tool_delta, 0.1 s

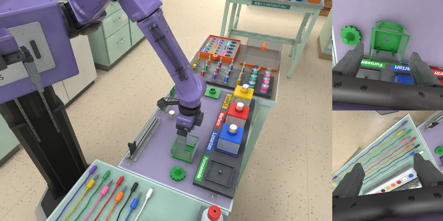R -315 294 368, 0 100 0, 76 0 65, 94. L 71 602 529, 0 100 0, 39 0 92, 86. Base. Camera 704, 0 68 74, 100 0 0

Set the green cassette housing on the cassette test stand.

R500500500 L500500518501500501500 B500500500
